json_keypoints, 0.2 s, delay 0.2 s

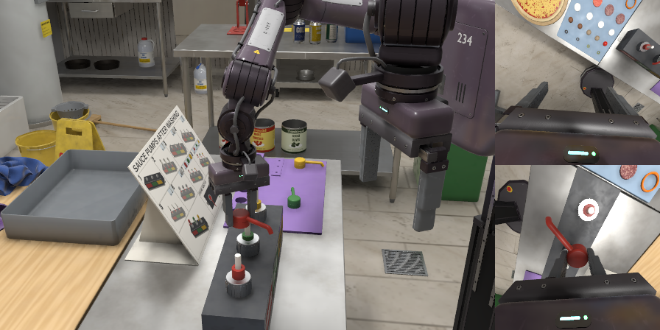R 525 -77 1033, 0 0 -100, 100 5 0, 36. L 456 344 1296, 0 0 -100, 0 -100 0, 110. Base. Camera 774 817 1601, -26 -86 -44, -96 29 -2
{"right": {"points": [525.8, -76.8, 1153.1, 497.2, -78.6, 1033.2, 553.3, -75.6, 1033.0]}, "left": {"points": [456.4, 344.3, 1416.4, 456.2, 279.2, 1296.4, 456.3, 409.2, 1296.4]}, "base": [0.0, 0.0, 0.000]}

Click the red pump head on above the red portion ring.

{"right": {"points": [559.5, -21.6, 1156.0, 540.9, -33.2, 1035.9, 579.5, -10.4, 1036.1]}, "left": {"points": [456.8, 345.2, 1416.1, 456.5, 280.1, 1296.2, 456.5, 410.1, 1296.1]}, "base": [0.0, -0.1, 0.000]}
